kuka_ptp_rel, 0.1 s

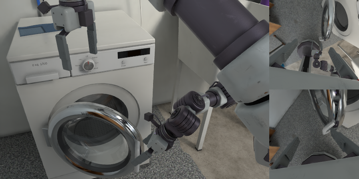R joints 20 28 -58 123 -34 -86 95, 424 -60 566, 59 9 -80, 8 -100 -6, 104. L joints 130 -9 -132 56 -74 59 149, 577 15 943, 0 0 -100, 0 -100 0, 104. Torso joints 509. Camera 188 455 1205, 38 -75 -55, -89 -45 -1

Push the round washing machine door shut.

R: PTP_REL {A1 2.78, A2 -3.28, A3 -1.53, A4 -4.51, A5 -1.54, A6 -2.74, A7 2.19}
L: PTP_REL {A1 0.05, A2 -0.10, A3 -0.03, A4 -0.05, A5 -0.04, A6 0.07, A7 0.02}
